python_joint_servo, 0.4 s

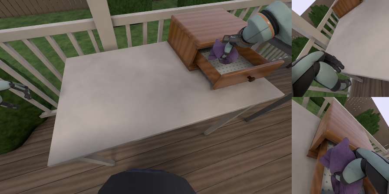R joints 108 78 -91 95 -126 69 -139, 643 -311 931, 0 0 -100, 98 -20 0, 3, tips 17 32 102, 17 53 103, 2 41 107. L joints -9 69 46 119 119 -96 19, 399 451 915, 0 0 -100, -92 40 0, 28, tips 13 -19 104, 17 -60 105, 4 -60 105. Torso joints 147. Base. Head 2 41. Camera 208 4 1243, 56 3 -83, 4 -100 -1
right.servo_j([1.876, 1.365, -1.591, 1.657, -2.199, 1.211, -2.423])
right.gripper.move(0.003)
right.move_thumb(0.017, 0.032, 0.102)
right.move_index(0.017, 0.053, 0.103)
right.move_middle(0.002, 0.041, 0.107)
left.servo_j([-0.149, 1.210, 0.797, 2.070, 2.075, -1.678, 0.334])
left.gripper.move(0.028)
left.move_thumb(0.013, -0.019, 0.104)
left.move_index(0.017, -0.060, 0.105)
left.move_middle(0.004, -0.060, 0.105)
torso.move(0.147)
base.move(0.000, 0.000, 0.000)
head.move(0.038, 0.714)

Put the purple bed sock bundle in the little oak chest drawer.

right.servo_j([1.728, 1.363, -1.582, 1.475, -2.117, 1.015, -2.516])
right.gripper.move(0.000)
right.move_thumb(0.016, 0.048, 0.094)
right.move_index(0.017, 0.050, 0.102)
right.move_middle(0.005, 0.029, 0.100)
left.gripper.move(0.029)
left.move_thumb(0.012, -0.018, 0.104)
left.move_index(0.018, -0.060, 0.106)
